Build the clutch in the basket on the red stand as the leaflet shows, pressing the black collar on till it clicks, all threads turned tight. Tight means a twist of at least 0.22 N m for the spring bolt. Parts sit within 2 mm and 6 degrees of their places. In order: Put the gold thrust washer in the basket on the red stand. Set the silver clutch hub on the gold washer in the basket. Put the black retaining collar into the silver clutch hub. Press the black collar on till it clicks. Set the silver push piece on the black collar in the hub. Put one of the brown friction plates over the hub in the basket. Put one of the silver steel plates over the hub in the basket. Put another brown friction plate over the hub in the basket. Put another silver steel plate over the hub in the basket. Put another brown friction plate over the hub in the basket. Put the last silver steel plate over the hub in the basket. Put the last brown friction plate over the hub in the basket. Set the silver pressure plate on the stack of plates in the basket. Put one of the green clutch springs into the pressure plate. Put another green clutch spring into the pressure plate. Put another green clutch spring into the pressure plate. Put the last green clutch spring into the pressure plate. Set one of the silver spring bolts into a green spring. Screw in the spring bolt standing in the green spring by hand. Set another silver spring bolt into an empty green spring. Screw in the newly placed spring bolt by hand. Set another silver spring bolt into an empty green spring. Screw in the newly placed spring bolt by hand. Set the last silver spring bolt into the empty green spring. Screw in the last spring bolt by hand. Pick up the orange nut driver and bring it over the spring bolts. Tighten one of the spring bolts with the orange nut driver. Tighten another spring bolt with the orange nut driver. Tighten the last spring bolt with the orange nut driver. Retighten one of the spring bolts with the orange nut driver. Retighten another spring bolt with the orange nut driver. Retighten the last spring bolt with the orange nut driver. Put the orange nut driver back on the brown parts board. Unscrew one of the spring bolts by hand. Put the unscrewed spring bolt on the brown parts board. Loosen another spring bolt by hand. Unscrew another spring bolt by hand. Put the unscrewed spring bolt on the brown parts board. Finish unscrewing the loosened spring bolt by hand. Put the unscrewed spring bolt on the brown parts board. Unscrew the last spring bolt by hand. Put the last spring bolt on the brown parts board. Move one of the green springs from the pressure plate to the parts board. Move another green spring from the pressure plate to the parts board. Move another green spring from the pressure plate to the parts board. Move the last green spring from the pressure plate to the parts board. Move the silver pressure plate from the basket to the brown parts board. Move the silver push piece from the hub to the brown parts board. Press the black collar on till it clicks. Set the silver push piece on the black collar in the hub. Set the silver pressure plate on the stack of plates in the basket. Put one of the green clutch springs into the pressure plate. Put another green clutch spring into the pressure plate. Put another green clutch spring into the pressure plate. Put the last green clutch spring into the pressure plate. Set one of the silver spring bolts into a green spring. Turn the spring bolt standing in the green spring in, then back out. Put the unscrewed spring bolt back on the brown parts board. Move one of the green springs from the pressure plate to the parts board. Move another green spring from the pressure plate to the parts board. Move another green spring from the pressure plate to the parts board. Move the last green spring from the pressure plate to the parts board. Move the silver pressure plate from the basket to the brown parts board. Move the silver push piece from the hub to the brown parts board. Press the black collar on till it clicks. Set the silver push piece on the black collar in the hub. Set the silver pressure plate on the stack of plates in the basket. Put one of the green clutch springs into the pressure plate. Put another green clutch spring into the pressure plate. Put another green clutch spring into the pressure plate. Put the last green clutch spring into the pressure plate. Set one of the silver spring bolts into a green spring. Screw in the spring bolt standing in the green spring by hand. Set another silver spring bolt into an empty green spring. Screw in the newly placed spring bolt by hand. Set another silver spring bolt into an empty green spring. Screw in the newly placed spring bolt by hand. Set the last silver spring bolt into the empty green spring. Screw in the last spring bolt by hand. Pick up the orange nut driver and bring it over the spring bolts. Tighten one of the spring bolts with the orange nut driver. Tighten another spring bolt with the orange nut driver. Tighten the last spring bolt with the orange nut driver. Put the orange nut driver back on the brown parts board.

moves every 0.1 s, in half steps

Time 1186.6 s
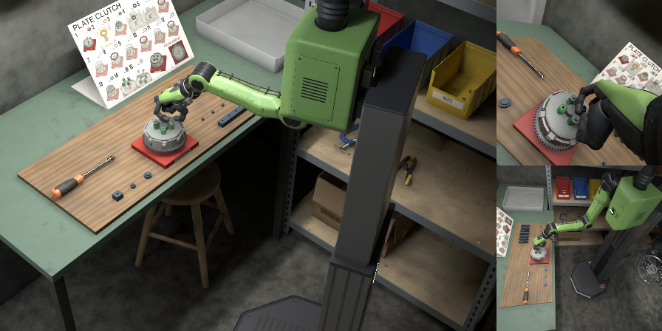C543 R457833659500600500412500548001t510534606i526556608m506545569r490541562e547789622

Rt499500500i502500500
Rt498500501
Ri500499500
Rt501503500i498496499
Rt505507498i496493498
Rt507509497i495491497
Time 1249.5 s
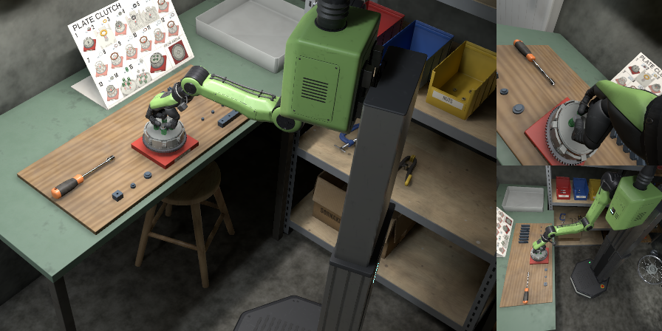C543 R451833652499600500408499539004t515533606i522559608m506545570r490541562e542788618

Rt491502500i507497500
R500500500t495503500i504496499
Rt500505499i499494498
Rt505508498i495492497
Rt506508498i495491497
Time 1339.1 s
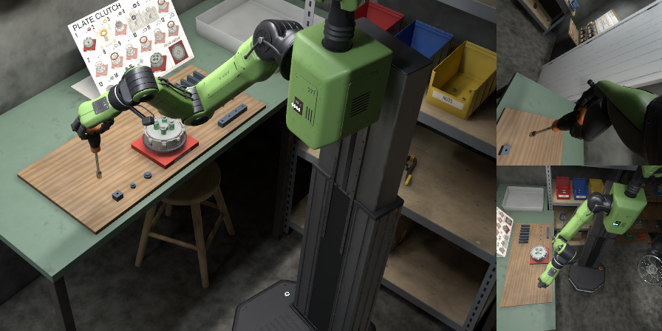C543 R416781583474588539410493457025t515526624i524567625m506565625r490543556e476788622

R563476412486468503500
R565476412486468501500
R565476412484468501500
R567474414484468501500
R565474416484468503500
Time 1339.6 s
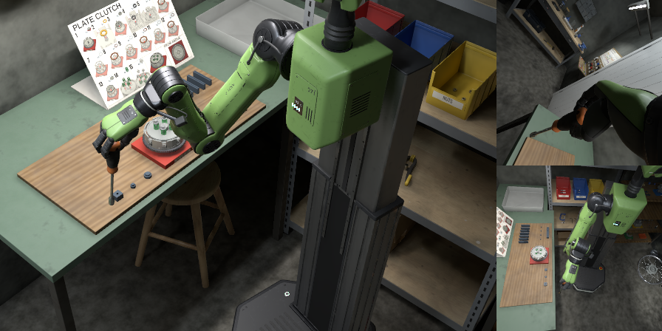C543 R432775560464591518426484434025t515526624i524567625m506565625r490543556e484795602

R564476422486468503500
R558478431486472503500
R545482447490478501500
R530488466494486500500
R515494483496494500500
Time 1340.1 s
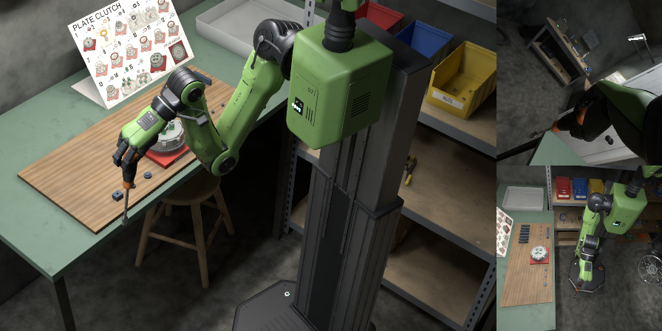C543 R443770546460592503441477423025t515526624i524567625m506565625r490543556e493798584

hold
hold
hold
hold
R502490500500500500500e500490498
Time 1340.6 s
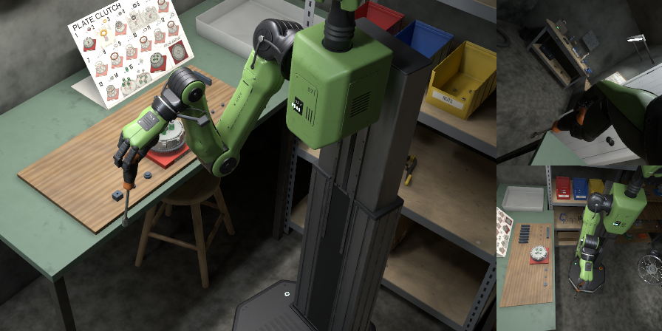C543 R443770546460592502441476423025t515526624i524567625m506565625r490543556e494798583

R500474500e500474498
R500456500e496458496
R500446500e492450492
R502446500e492450492
R500452500e496454496
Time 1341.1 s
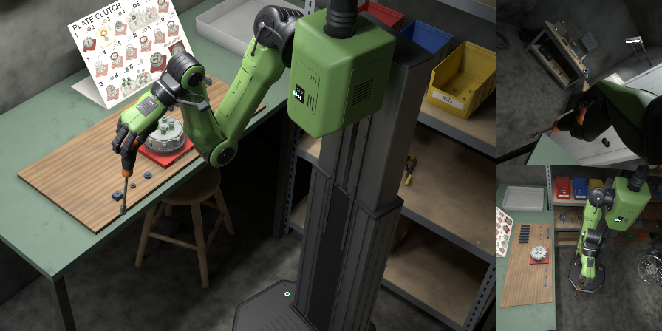C543 R444758546460592502441476423025t515526624i524567625m506565625r490543556e492788582

R500460500t500514496m501495498e502458500
R500466500e508462506
R502480500e513474509
hold
hold
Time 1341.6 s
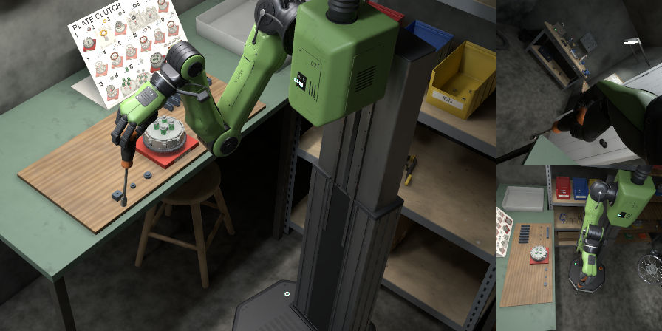C543 R444753546461592502441476423025t514526624i524567625m507566625r490543556e494780583

hold
hold
hold
B500500504
Rt502514497m499494498 B500500515
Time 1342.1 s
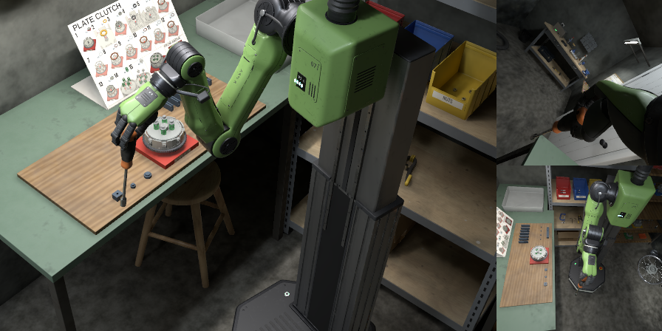C543 R444753545460592501441476423025t514526624i524567625m507566625r490543556e494780583

B500500530
R500500496 B500500544
B500500556
R502498496 B500500566
R502498498 B500500574
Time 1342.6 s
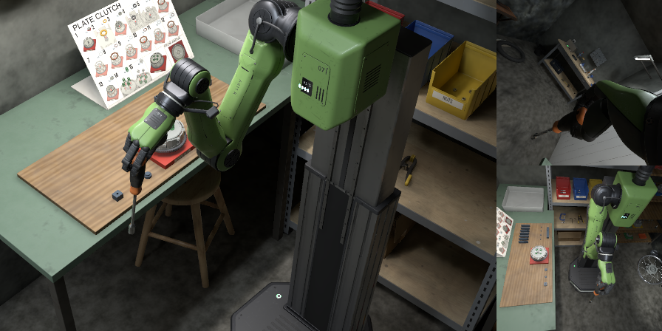C543 R453753522461592494457476413025t514526624i524567625m506566625r490543556e495780571

R502498498500498500500 B500500578
B500500579
B500500577
R500498500500500500500 B500500572
R500498502 B500500564
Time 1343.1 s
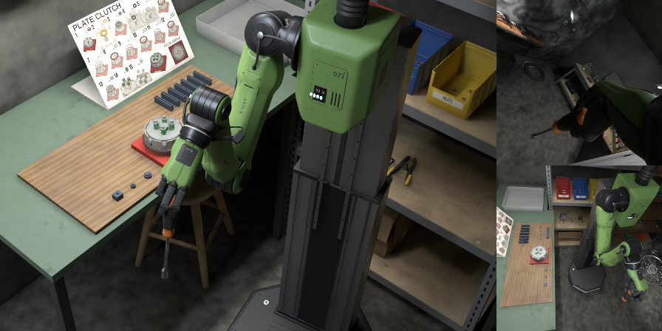C543 R473753493464592484482476405025t515526624i524567625m506566625r490543556e500780551

B500500554
B500500542
R500500502 B500500528
B500500514
R498500504t503514497 B504500503
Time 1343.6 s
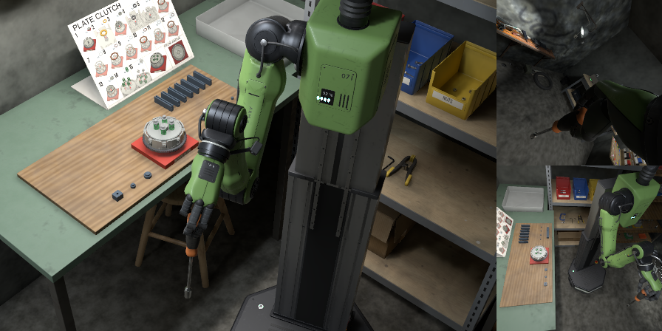C543 R483753483466592480493476403025t515526624i524567625m506566625r490543556e505780542

B509500499
B510500499
B506500498
R500498496500500500500 B501500494
B500500487
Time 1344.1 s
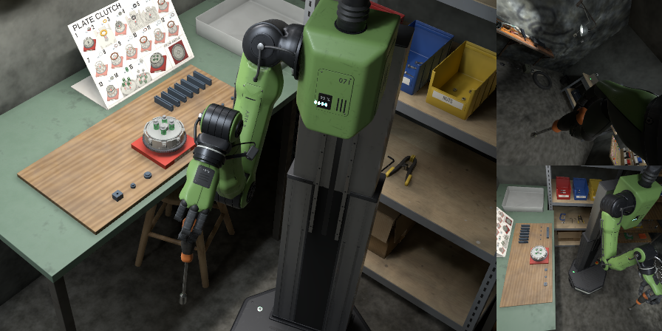C543 R481753481466592481492477403025t516526624i524567625m506565625r490543556e503780539

B499500479
B500500471
R498502498 B500500464
B500500456
R500500502 B500500450
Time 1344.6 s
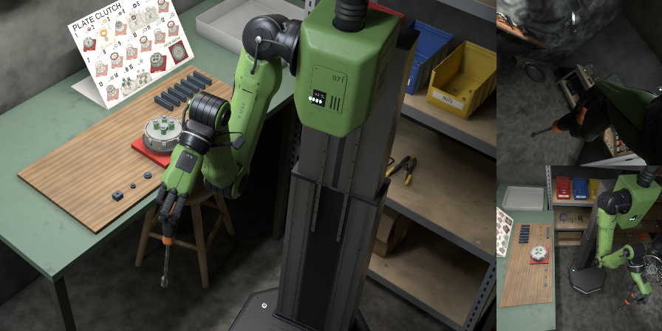C543 R469753493463592485480476405025t516526624i524567625m506565625r490543556e500780547

B500500443
B500500437
B500500432
B500500428
Rt500514496m500495498 B500500423
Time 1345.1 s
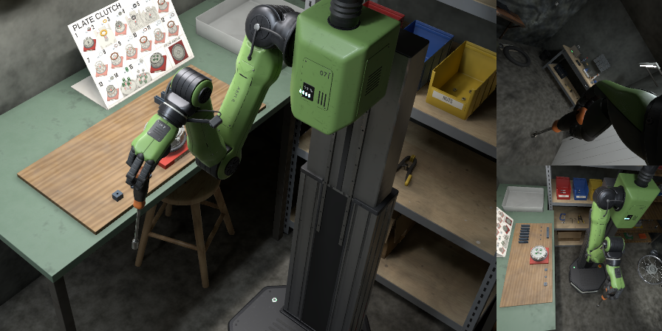C543 R452753519461592494458476412025t516526624i524567625m506565625r490543556e494780563

R500498502500502500500 B500500419
B500500416
B500500414
B500500413
B500500411
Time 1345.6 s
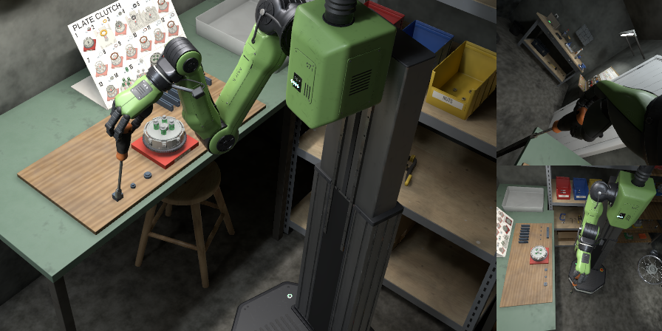C543 R439753556461592506433476430025t515526624i524567625m506566625r490543556e493780586

B500500411
B500500411
B500500413
B500500415
B500500418
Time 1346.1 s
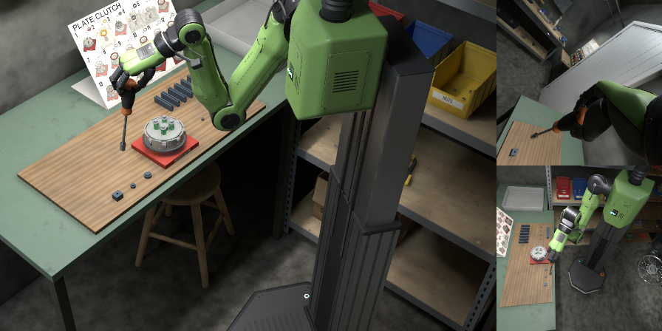C543 R439753597465592518415476454025t515526624i524567625m506566625r490543556e498780609

B500500420
B500500424
B500500430
B500500435
Rt502514497i498492498 B500500440
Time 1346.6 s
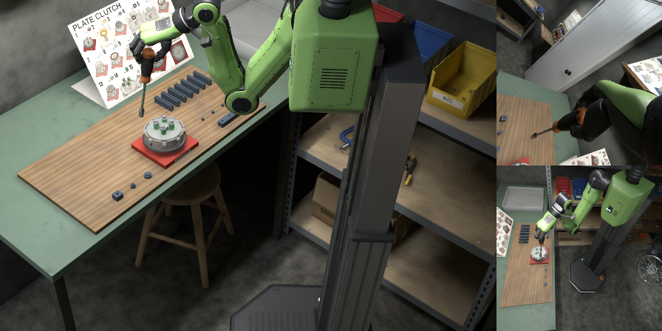C543 R448753629470592526406476477025t515526624i524567625m506566625r490543556e509780626

B500500446
R500500498 B500500454
B500500461
R498500498500500500500 B500500467
B500500475
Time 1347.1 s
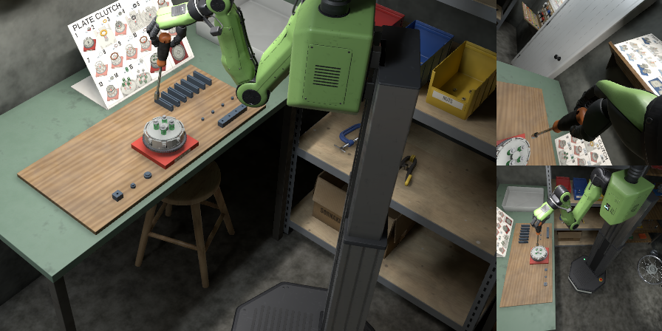C543 R456753646475592530403476491025t515526624i523567625m506565625r490543556e517780634

B500500483
R500498498 B500500491
hold
hold
hold
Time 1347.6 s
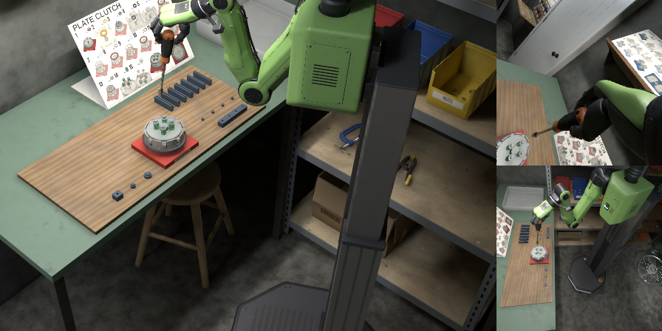C543 R458753649475592531403476493025t515526624i523567625m506565625r490543556e519780636

hold
hold
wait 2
R494512506500502498500
R489528517498506494500
R480552531497510488500
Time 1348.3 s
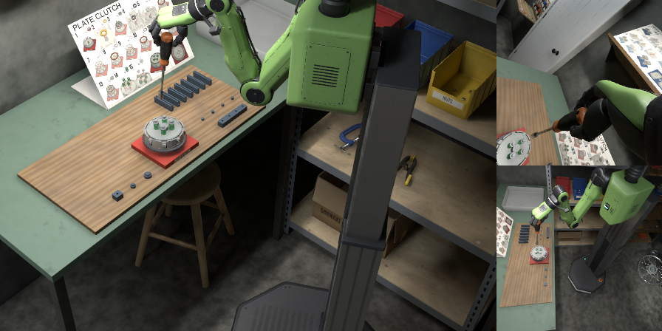C543 R456757651479593530402479496025t515526624i523567625m506565625r490543556e520781637

R473570546497512486500
R469580552497514484500
R471578552497514484500
R478562539497512488500
R487540525500508494500
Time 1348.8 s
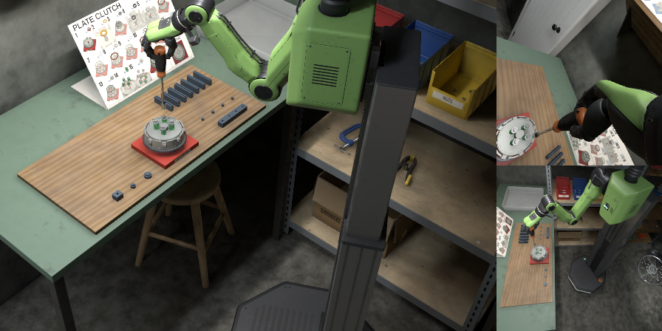C543 R450775662495595529401492508025t515526624i523567625m506565625r490543556e526782644

R495518512
hold
hold
hold
hold
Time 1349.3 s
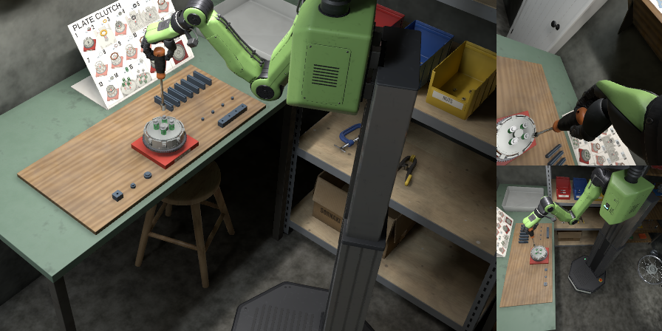C543 R450777663495595530401492509025t515526624i523567625m506565625r490543556e528783645

R500500498498502500500
R500504498496504500500
R502506500494508500500
R502508502492510500500
R500508502492510498500
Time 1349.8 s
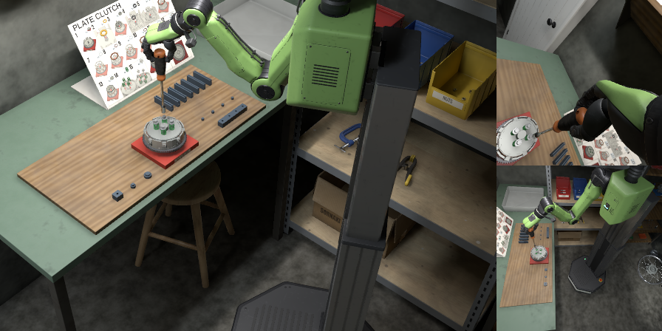C543 R450778663496597526401493515025t515526624i523567625m506565625r490543556e528783645

R500506502494508498500
hold
hold
hold
hold
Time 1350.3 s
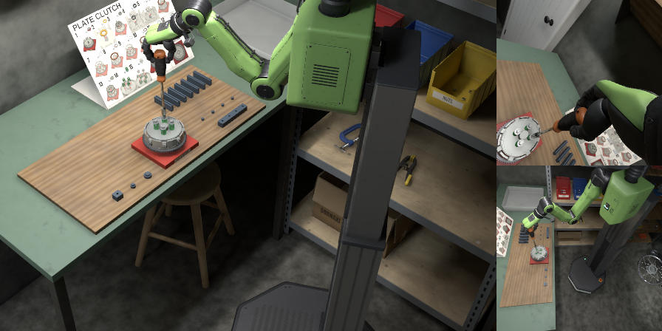C543 R450779664498597524402493517025t515526624i523567625m506565625r490543556e528782645

hold
Rt500514496m500496499
hold
hold
R500504498
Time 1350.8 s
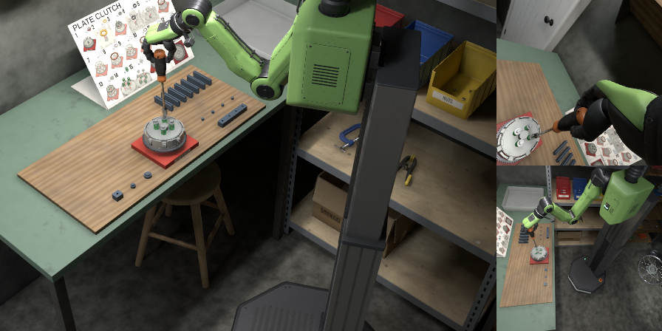C543 R450779664498597524402493517025t514526624i523567625m506566625r490543556e528782645

R500508498498502502500
R500510500
R500510502
R500510502498502500500
R500510504496506500500
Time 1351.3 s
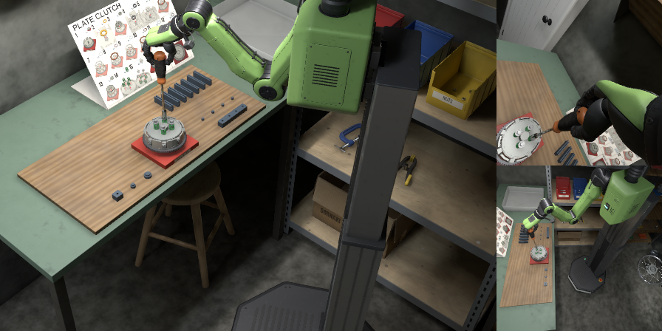C543 R450781664497597522402492519025t514526624i523567625m506566625r490543556e529783645

R503510512494512498500
R503510520490520499500t503513497i500492498m500494498
R504510528486528499500
R504510530484534499500
R506512530484534499500
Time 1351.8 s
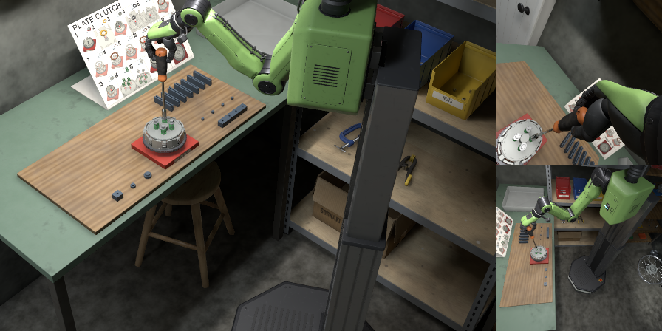C543 R451781669500599512409495541025t513526624i524567625m506566625r490543556e529782650

R505512526486530497500
R505512520490524497500
R503510512494516496500t504514497
R500510504498504498500
R500510496502494498500
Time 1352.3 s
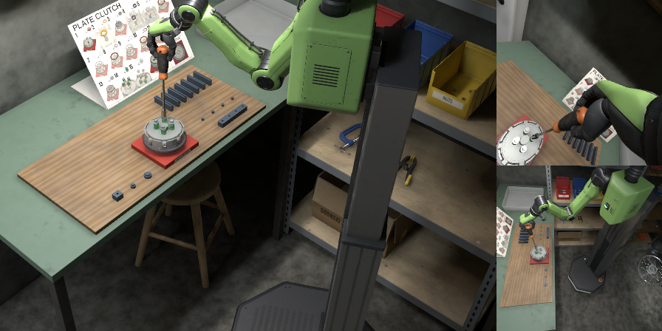C543 R451781672502600506415498552025t514526624i524567625m506566625r490543556e528780653

R499508488506484500500
R499508480510476499500
R497508474512472499500
R494508472514468499500
R494508472516466497500
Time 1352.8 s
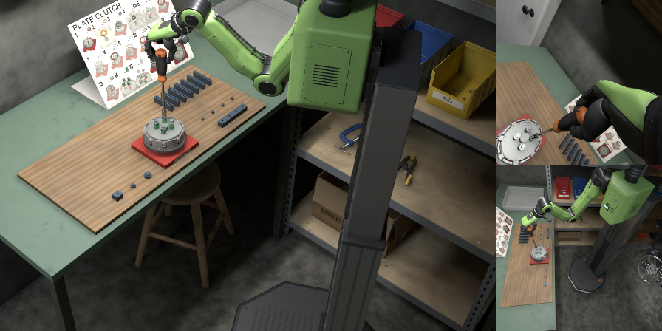C543 R451781667499599517405493531025t515526624i524567625m506566625r490543556e529782649

R496508470516466497500
R496508470516466497500t504514497i498491498m500495499
R494510468516468495500
R494510468516468493500
R494512468516468493500
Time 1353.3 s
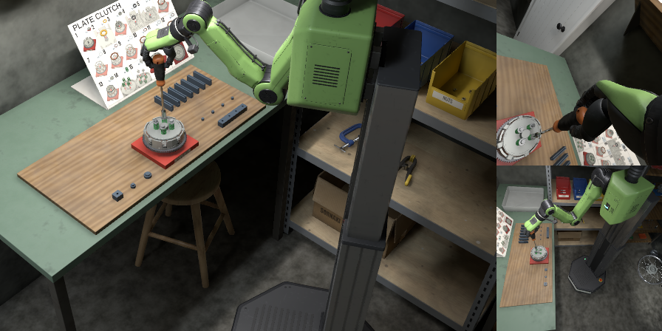C543 R449781660495595530400494502025t516526624i524567625m506565625r490543556e529784642

R494512470514470493500
R495512474512472493500
R497510482510480493500
R497510488506486496500
R500508496502496498500
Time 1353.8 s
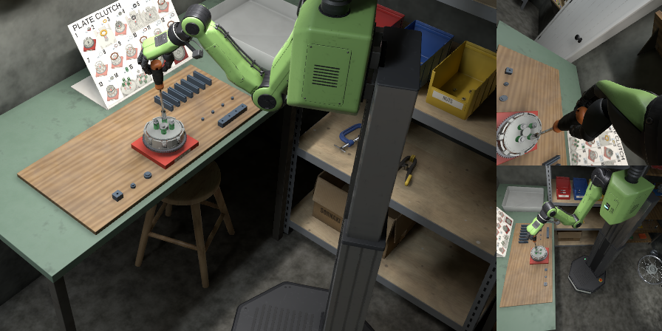C543 R448782655492593537401498484025t517526624i524568625m506565625r490543556e528785636

R500506504496504500500t501513497
R503506514492514502500
R503504520490522503500
R505504526486526503500
R504504528486530505500
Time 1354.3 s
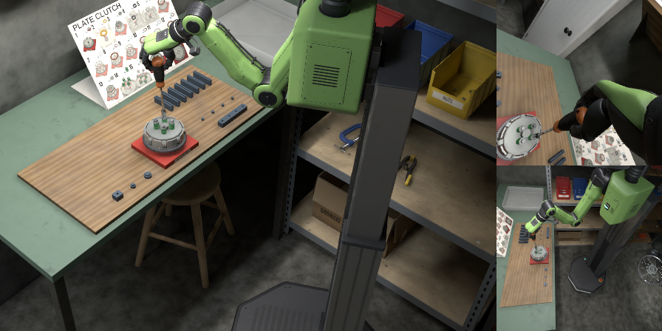C543 R449781659495595531400494500025t515526624i524567625m506565625r490543556e529784639

R504506528486528503500
R505506526488526503500
R505506520490520501500
R503506512494514500500
R500506506
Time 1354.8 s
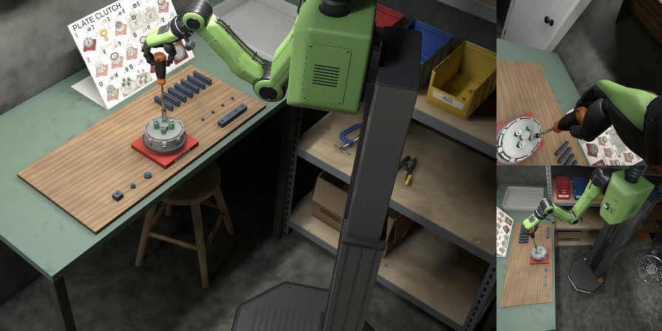C543 R450781663497597523402493518025t515526624i524567625m506565625r490543556e530783645

hold
hold
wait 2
R500506502498504500500
R500506502494508500500
R500506502490514501500
